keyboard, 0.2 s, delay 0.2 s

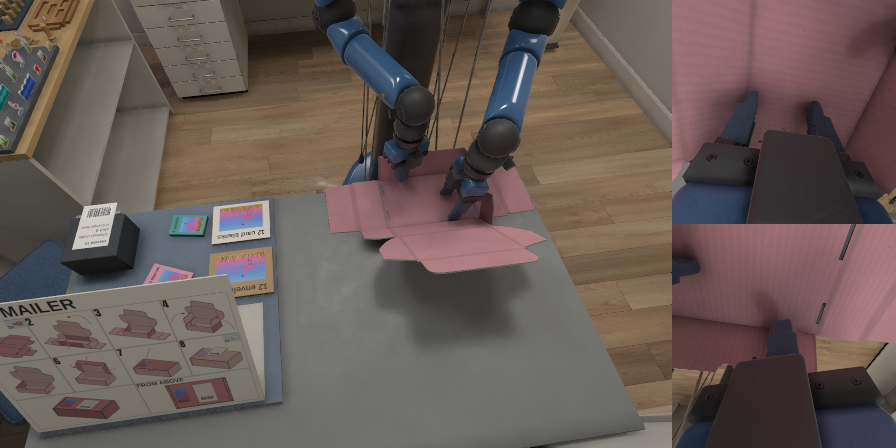R 147 722 564, 0 100 0, -89 0 -45, 0. L 269 744 491, -17 99 -2, -12 0 99, 62. Base. Camera 761, -2 86 50, 100 2 0

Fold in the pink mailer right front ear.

R> a28 r26 s33 k1 e5 l9
